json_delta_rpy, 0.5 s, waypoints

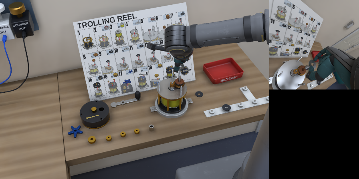R 490 65 1003, 6 7 -100, 72 -70 0, 13, tips 14 21 91, 14 56 92, 5 38 52. Base. Camera -220 350 1658, 70 -13 -70, -23 -97 -6

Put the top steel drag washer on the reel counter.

{"arm": {"position": {"x": -3.1, "y": 103.3, "z": -9.3}, "grip": 0.00, "thumb": {"thumb_x": 0.2, "thumb_y": 4.3, "thumb_z": -2.4}, "index": {"index_x": 1.0, "index_y": -8.1, "index_z": -3.6}, "middle": {"middle_x": 0.0, "middle_y": 0.0, "middle_z": -0.1}}, "base": {"forward": 0.0, "left": -0.1, "turn_left": 0.0}}
